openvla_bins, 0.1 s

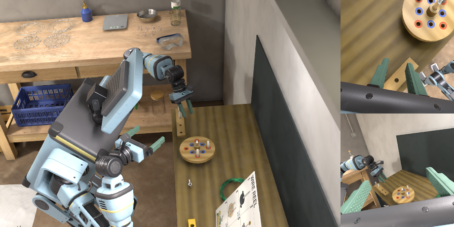R -79 78 1471, 61 -48 63, 79 31 -53, 110. L 86 -2 1983, 31 91 28, -83 40 -39, 34. Camera 1375, -6 -77 -63

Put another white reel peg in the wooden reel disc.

128 128 128 128 128 128 255 120 121 144 128 132 132 79
